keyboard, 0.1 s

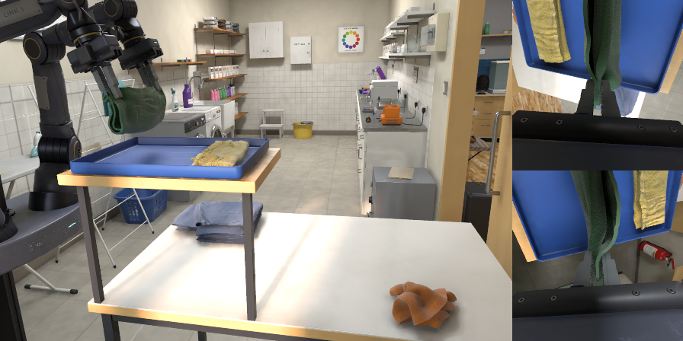R -331 70 949, 33 94 -8, 91 -34 -22, 11. L -285 69 1146, 33 94 -9, -91 34 22, 9. Base. Camera 1415, -1 27 96, 100 3 0

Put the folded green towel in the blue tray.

R> x3 L> x2
